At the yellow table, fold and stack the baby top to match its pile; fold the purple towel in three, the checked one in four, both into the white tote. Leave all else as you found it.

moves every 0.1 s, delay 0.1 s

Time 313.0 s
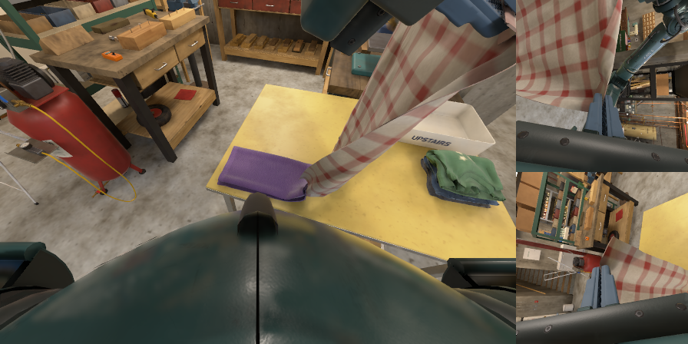C554 R564495354435541564564575517002e626527272 L543509288592537508538416461003e419499300 E500554

hold
hold
hold
hold
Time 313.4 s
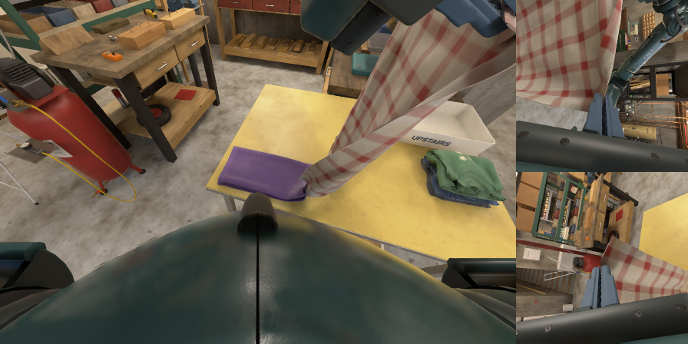C554 R564495354435541564564575517002e626527272 L543509288592537508537416461003e419499300 E500554

hold
hold
hold
hold
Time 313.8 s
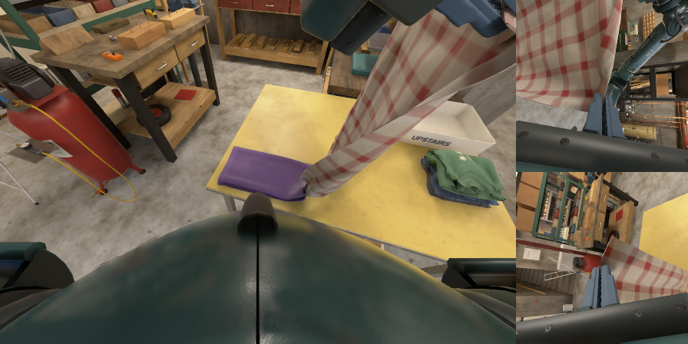C554 R564495354435541564564575517002e626527272 L543509288592537508537416461003e419499300 E500554

hold
hold
hold
hold
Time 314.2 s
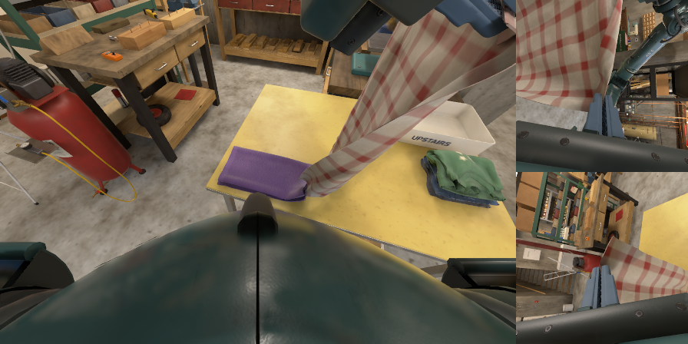C554 R564495354435541564564575517002e626527272 L543509288592537508537416461003e419499300 E500554

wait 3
R502502501 L502503499
R504504501 L505506499
R507506502 L510510499
R508509502 L513513500
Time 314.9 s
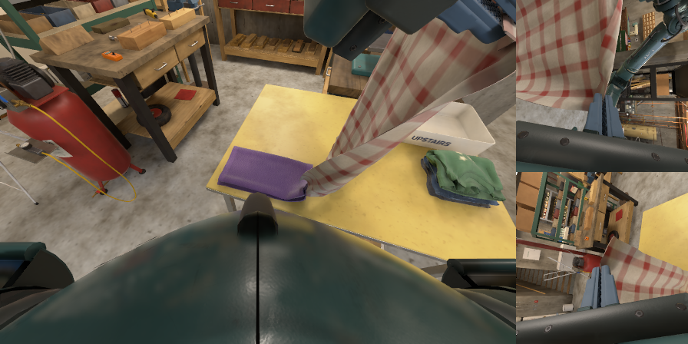C554 R565496354435541564564575517002e626528272 L544510288592537508538416461003e420499301 E500554

R510510503 L514515500
R509509503 L513514500
R507508502 L510511499
R505505501 L507507499
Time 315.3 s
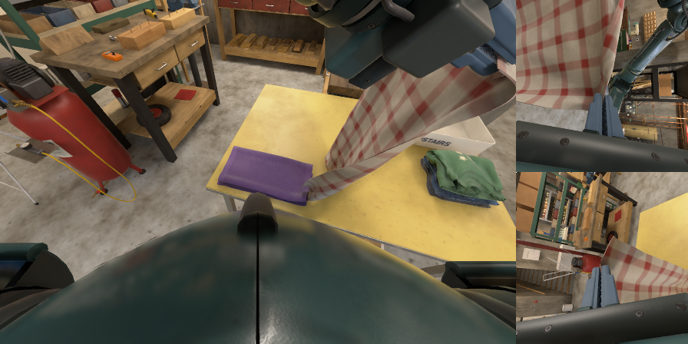C554 R569500355435541564564575517002e627530269 L550516289592537508538416461003e425500303 E500554

L503503499
hold
hold
hold
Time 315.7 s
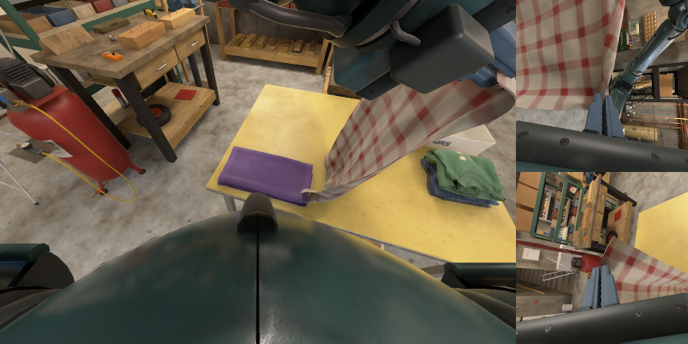C554 R570502355435541564564575517002e628530269 L551518288592537508537416461003e428501304 E500554

L500500500
hold
hold
hold
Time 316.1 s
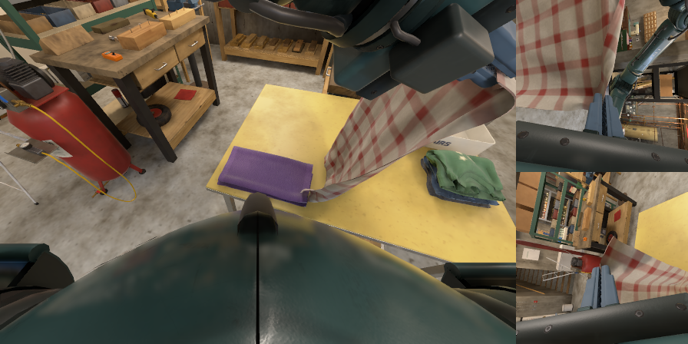C554 R570502355435541564564575517002e628530269 L551518288592537508537416461003e428501304 E500554

hold
hold
hold
hold
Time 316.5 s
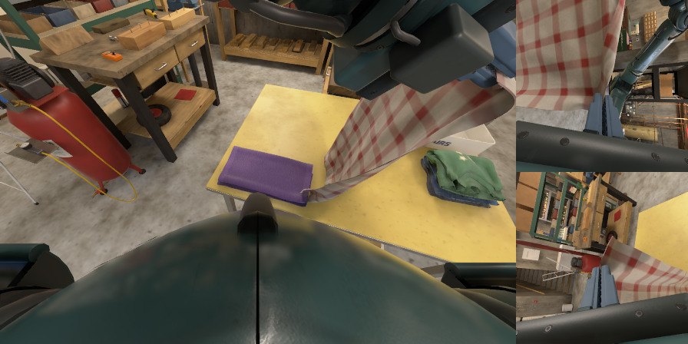C554 R570502355435541564564575517002e628530269 L551518288592537508537416461003e428501304 E500554

hold
hold
hold
hold
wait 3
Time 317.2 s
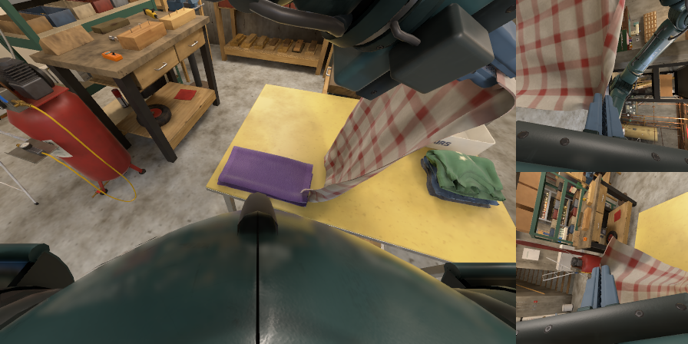C554 R570502355435541564564575517002e628530269 L551518288592537508537416461003e428501304 E500554

hold
R503502499500500499500 L504502498500500501500
R506504497501501497500 L509503495
R510506494501501496500 L515505493499500502500e519493499
